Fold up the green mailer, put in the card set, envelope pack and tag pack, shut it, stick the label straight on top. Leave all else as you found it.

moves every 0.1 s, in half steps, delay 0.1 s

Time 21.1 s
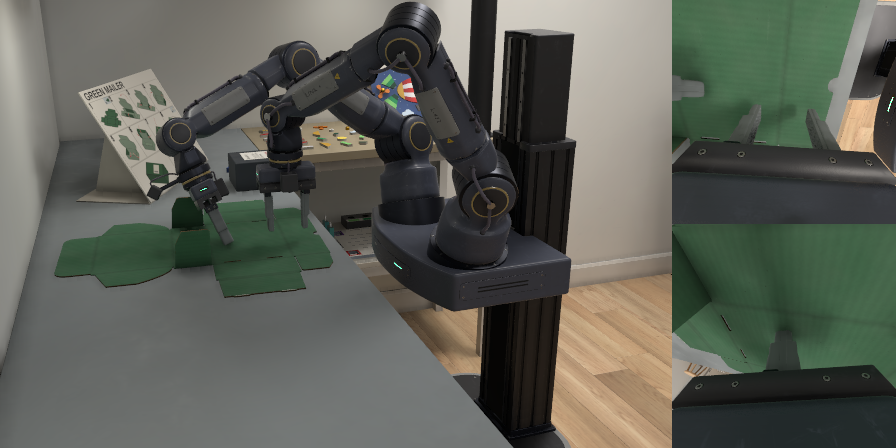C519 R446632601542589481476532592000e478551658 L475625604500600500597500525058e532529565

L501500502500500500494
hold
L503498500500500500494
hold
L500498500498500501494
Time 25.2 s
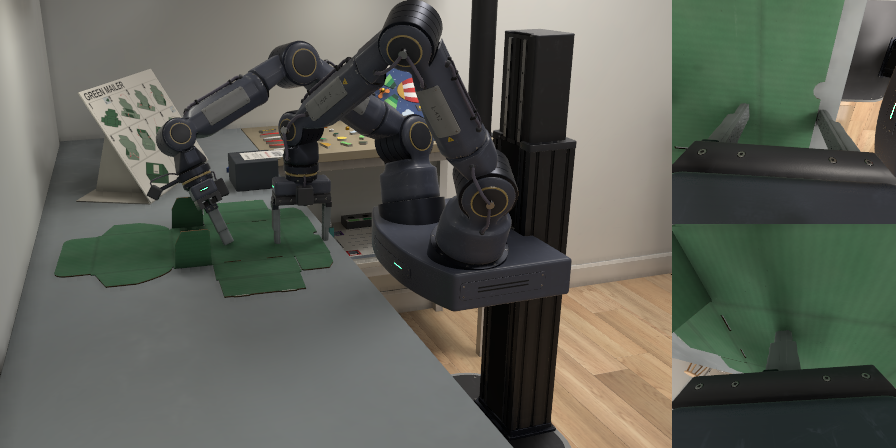C519 R446632601542589481476532592000e478551657 L481633606497600499597503525088e532529566

L490502497
hold
hold
L490496497
L490490497
L490482497
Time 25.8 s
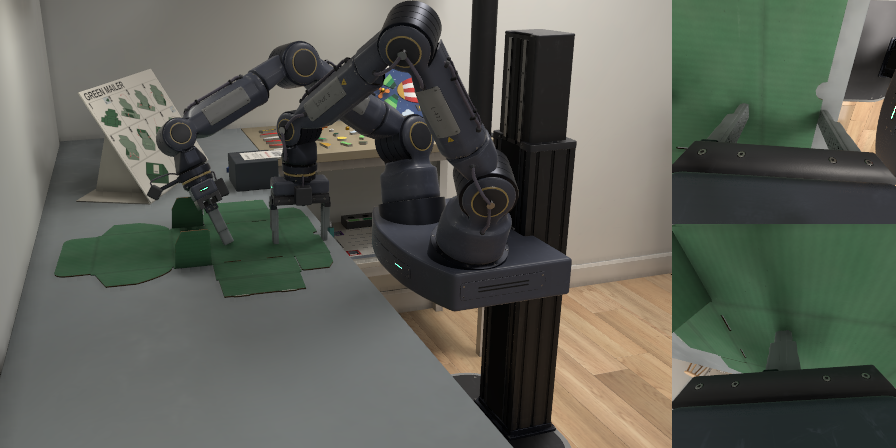C519 R446632601542589481476532592000e478551657 L481633606498600499597503525089e532529566

L489476498
L486472498
L482468495
L477466495
L474466494
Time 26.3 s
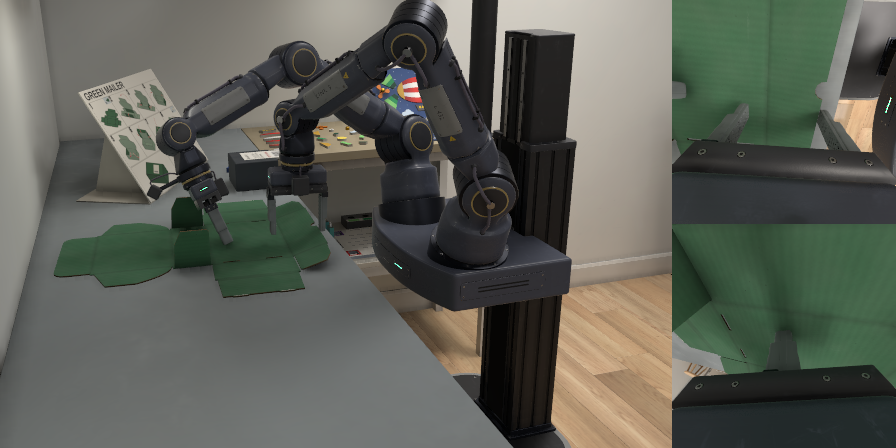C519 R446632601542589481476531592000e478551657 L480627606498600499597502524089e534528566

L479476495
L494490499
hold
hold
hold
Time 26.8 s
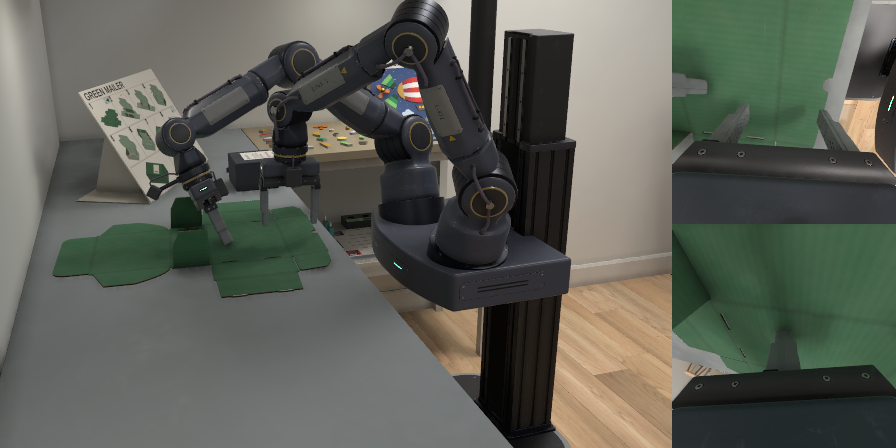C519 R446632601542589481476531592000e478551658 L476623605496600499597504525088e535527566

hold
L503500500
hold
hold
L502500499
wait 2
R512522504 L526508506
R512526504 L549520510500502503500
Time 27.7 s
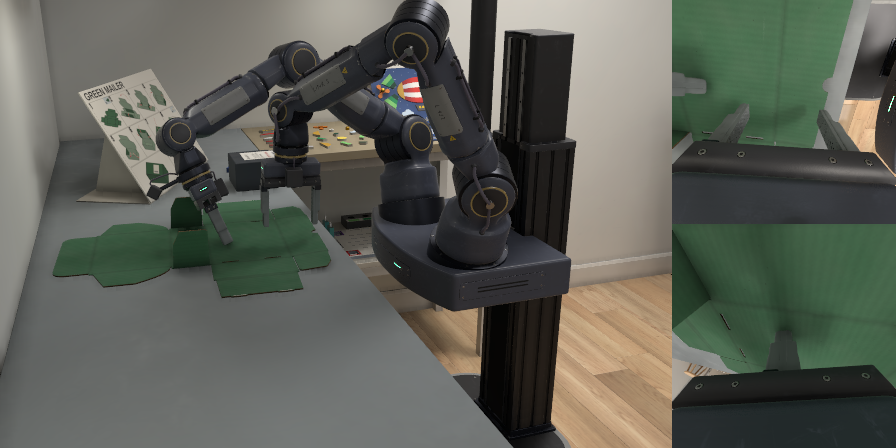C519 R446632601542589481476531592000e478551658 L477623605496600499597504525088e535527566

R512528504 L540536508
L515546504
L500540500
L494522499
L492508499
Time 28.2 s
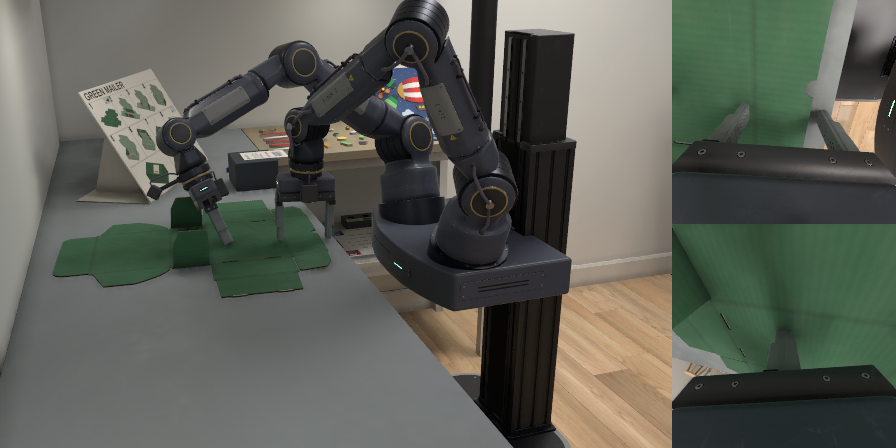C519 R446632601542589480476532592000e478551658 L483632606495600499597505524088e535527566

L486504498
L479504495
L479502495
L485500496
L492496499
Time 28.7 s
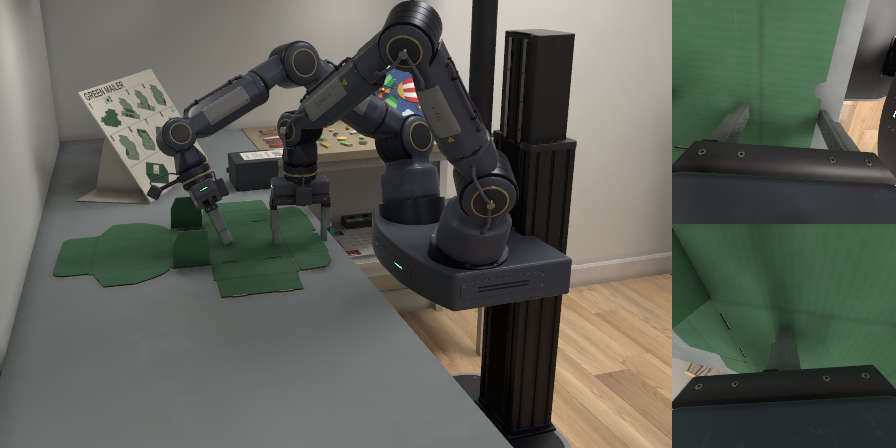C519 R446632601542589480476532592000e478551658 L481633606497600499597503524089e532529566

L493492497
L493490497
L493492497
hold
hold
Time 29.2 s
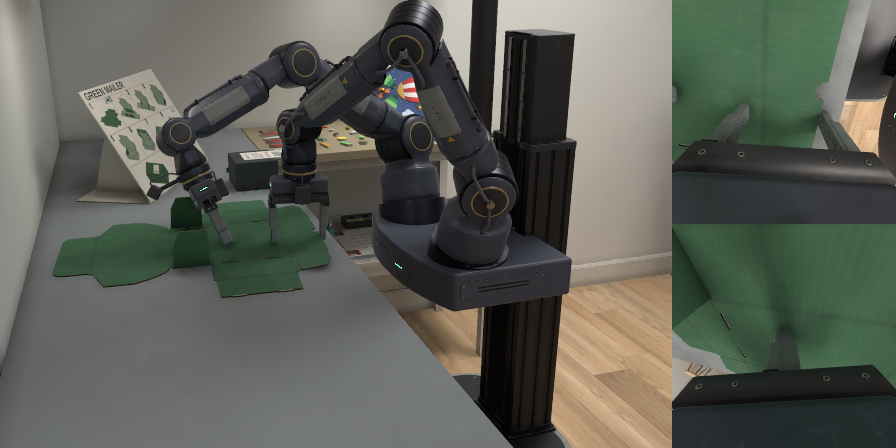C519 R446632601542589480476532592000e478551658 L480632605496600499597504524089e533528566

L493490497
L493486497
L492482499
L492482499
L492486499
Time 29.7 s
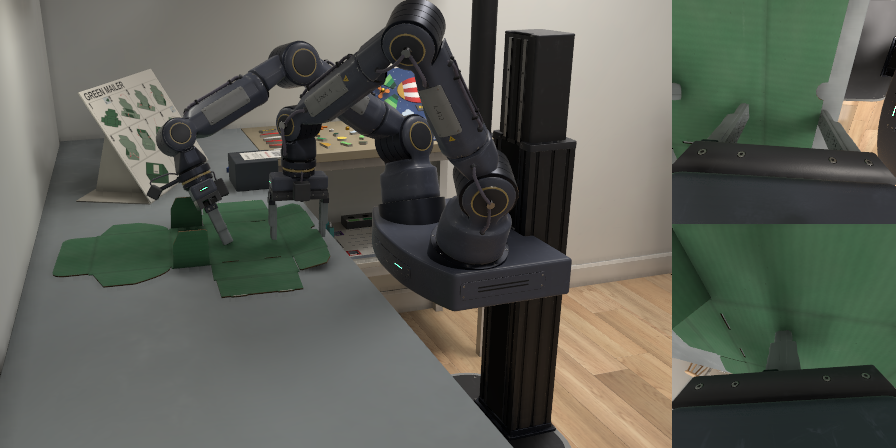C519 R446632601542589480476532592000e478551658 L480630605496600499597504524089e534528566

hold
hold
hold
L492488499
L489482498
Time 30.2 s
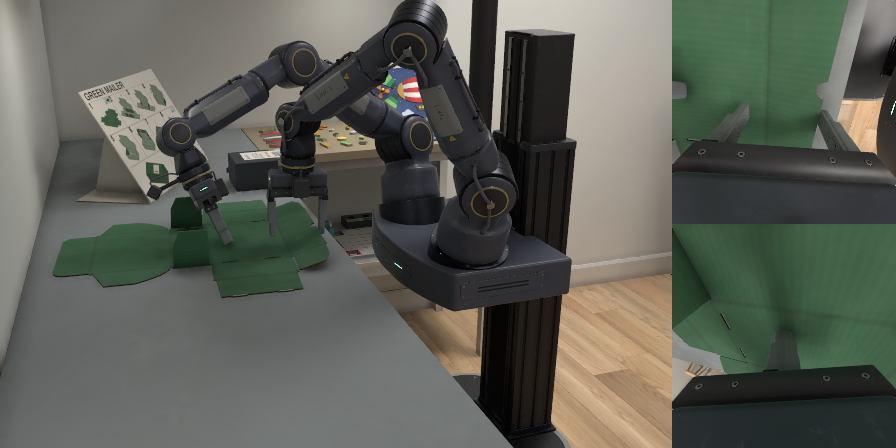C519 R446632601542589480476532592000e478551658 L480629605496600499597504524089e535528566

L488478496
L488480496
L489486498
hold
hold
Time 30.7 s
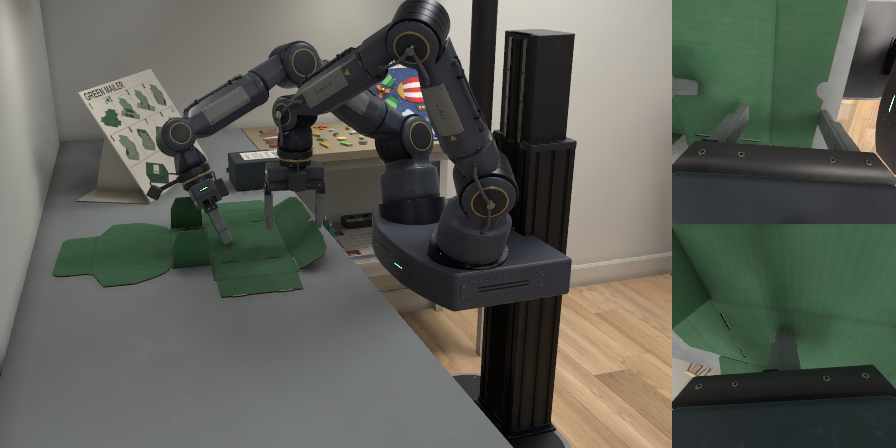C519 R446632601542589480476532592000e478551658 L478625605496600499597504524089e535527566

L494496499
L493494497
L488490496
L488486496500500500500
L508482501
L532490507
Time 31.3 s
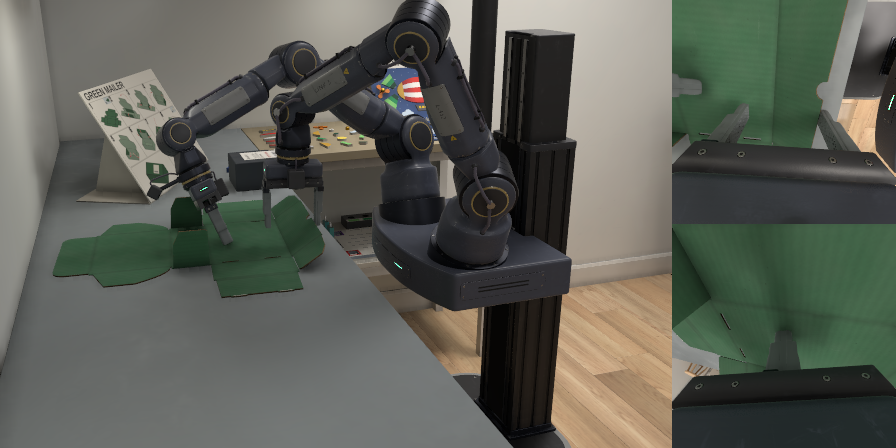C519 R446632601542589480476532592000e478551658 L477624605497600499597503524088e536527565

L536528509
L519566506
L497556500
L485518496
L479484495
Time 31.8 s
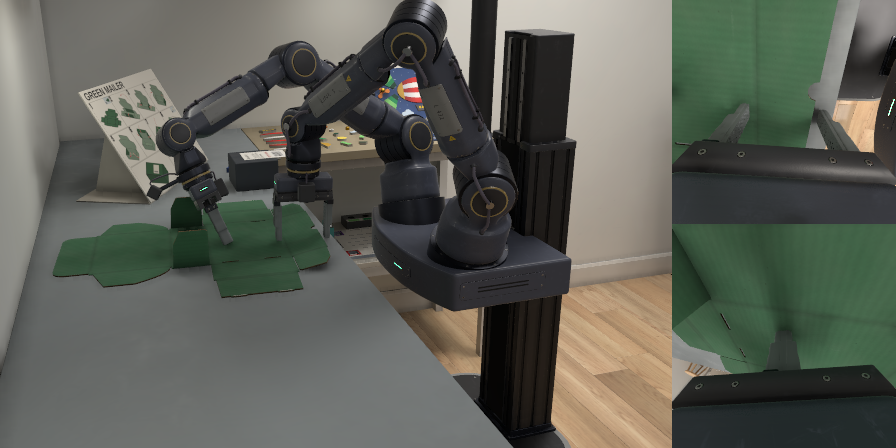C519 R446632601542588480476532592000e478551658 L482632606496600499597504524088e534528566

L479468495
L473462492
L464460491
L458466488
L458478488501498504494
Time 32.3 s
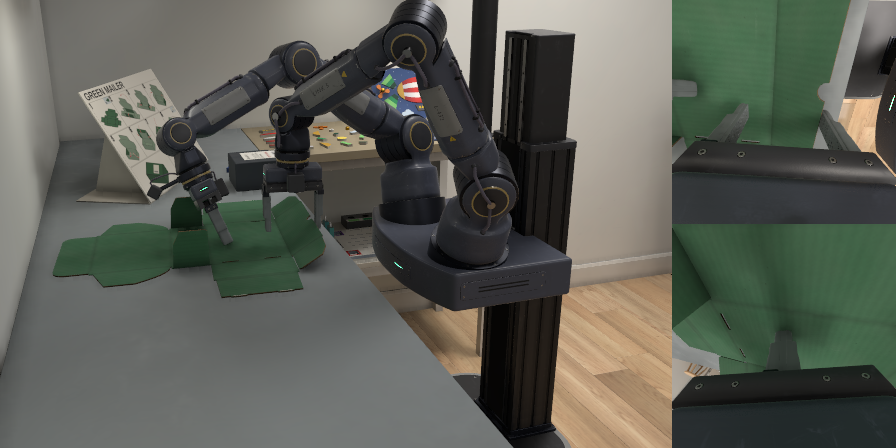C519 R446632601542589480476532592000e478551658 L477625605498600499597502523090e534528566

L474494494
L497506500500500503500
L510514503499500498500
L508522501499500496494
L504518499500500497500
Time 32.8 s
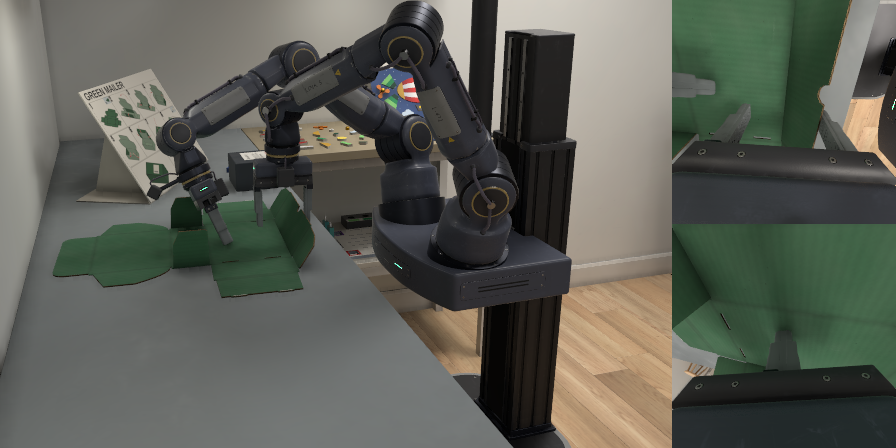C519 R446632601542589480476532592000e478551658 L474623604498600500597502524084e532529566

L499508498500500500494
hold
L497500500500500500494
hold
L499500498500500503494
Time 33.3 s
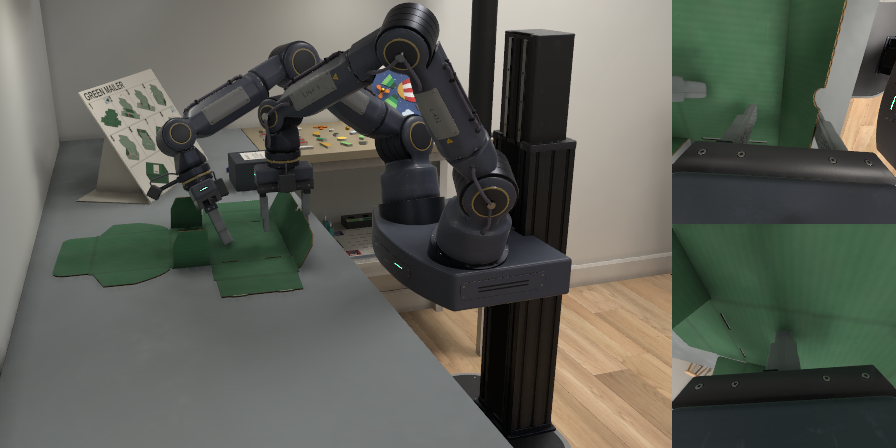C519 R446632601542589480476532592000e478551658 L474626604501600500597499524069e531530566

L499500498500500503500
L499500498500500500494
hold
L497500500500500500494
hold
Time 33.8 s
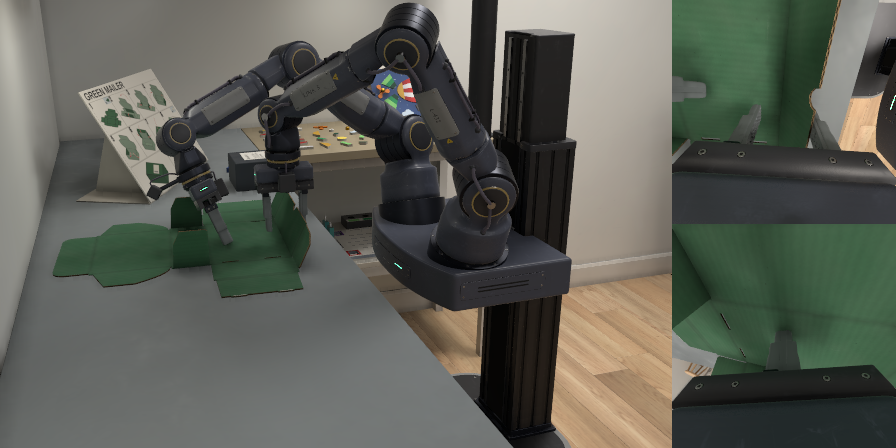C519 R446632601542589480476532592000e478551658 L474626604501600500597499524058e531530565

L497500500500500503494
hold
L499500498500500500494
hold
L500500500500500500494
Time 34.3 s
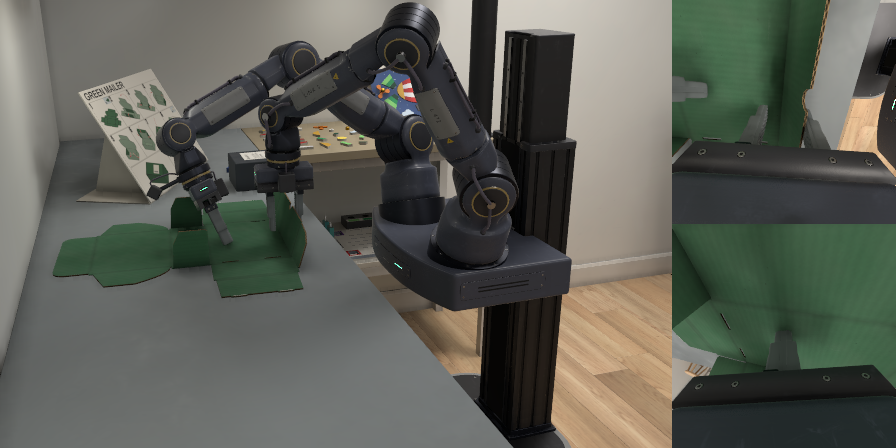C519 R446632601542589480476532592000e478551658 L474625604500600500597500524042e531529565

hold
L500500500500500500494
hold
L499500498500500500494
hold
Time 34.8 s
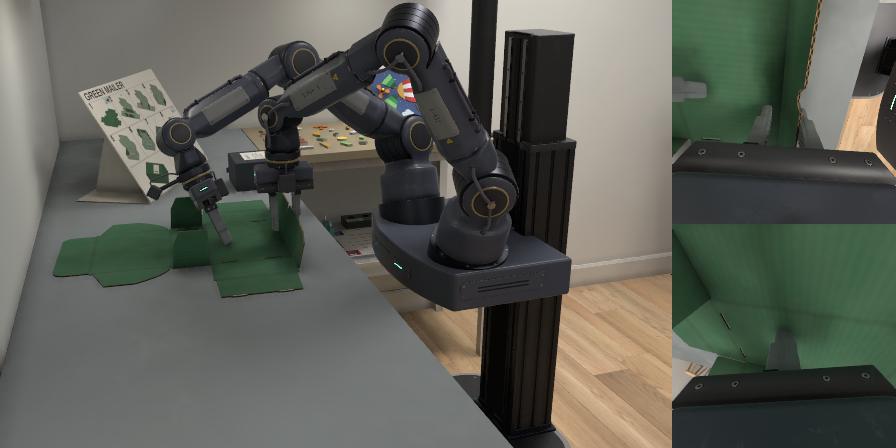C519 R446632601542589480476532592000e478551658 L474626604501600500597499524030e531530565

L499500498498500501494
hold
L500500500500500500494
hold
L500500500500500500495
